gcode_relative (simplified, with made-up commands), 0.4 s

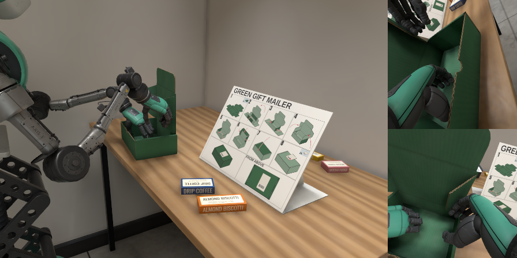R 547 -60 915, 7 40 -91, 98 -19 -1, 39, tips 15 19 124, 21 72 125, 4 75 125, -13 75 122, -27 77 109. L 533 78 798, 15 6 -99, -47 88 -2, 60, tips 15 -9 124, 21 -84 125, 4 -84 125, -12 -84 121, -28 -87 109. Base. Camera 82 -1082 1265, 50 80 -32, 85 -53 1

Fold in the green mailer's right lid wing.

T1 G91 G1 X-27.6 Y-47.5 Z18.2 A-0.7 B0.1 C0.7 S62.3
T1 M100 (thumb) 0.7 -9.6 0.0
T1 M100 (index) 0.2 16.9 -0.1
T1 M100 (middle) -0.1 8.8 0.0
T1 M100 (ring) 0.0 9.9 0.0
T1 M100 (little) -0.1 8.1 0.0
T2 G91 G1 X0.0 Y0.0 Z0.0 A0.0 B0.0 C0.0 S59.6
T2 M100 (index) -0.8 -1.0 -0.1
